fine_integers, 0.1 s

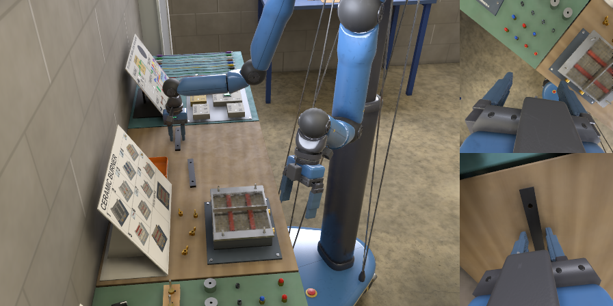R 467 -374 835, -1 0 -100, -96 28 0, 37. L 344 419 1050, 24 18 -96, 20 -97 -13, 94. Base. Camera 826 1230 1841, -29 -78 -56, -93 36 -2
46730,-37381,83494,18829,-25096,-45,3718,34431,41884,105012,-29490,-2702,-3811,9400,0,0,0

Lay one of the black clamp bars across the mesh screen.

46722,-37374,83494,18829,-25096,-51,21,34427,41902,105006,-29492,-2702,-3812,9400,-2,5,2
